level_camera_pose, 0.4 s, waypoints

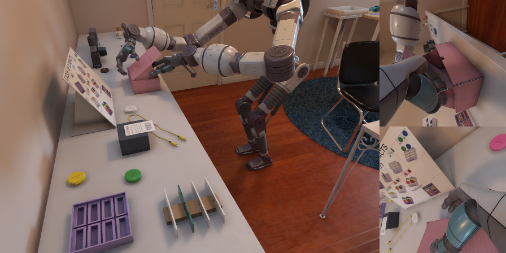R -351 498 1371, 50 32 -80, -76 60 -24, 86, tips 21 5 153, 30 111 155, 6 111 154. L -217 519 1296, -88 39 -28, 30 0 -95, 0, tips 21 -51 151, 30 -68 153, 6 -70 153. Base. Camera 1448, -1 56 83, 100 2 0
R412624593550532420424560476086t500500500i500500500m500500500 L446630574412539472530500405000t500500500i500500500m500500500 B500500500

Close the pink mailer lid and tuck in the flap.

R414628592550532420423559476086 L445630574413539472530500405000t503484494i499514495m500502500
